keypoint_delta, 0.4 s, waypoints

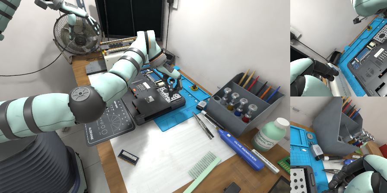R 94 376 438, 1 100 -10, 90 -6 -43, 10, tips 14 29 104, 20 48 105, 5 54 105. L -238 205 573, 0 100 0, -87 0 -49, 81, tips 13 10 103, 18 -89 104, 3 -90 105. Camera 477, -2 68 73, 100 2 0

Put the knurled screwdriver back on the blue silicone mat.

R491498492522500491506501530t499506499i499498499m500495498 L500500498500499500500499500
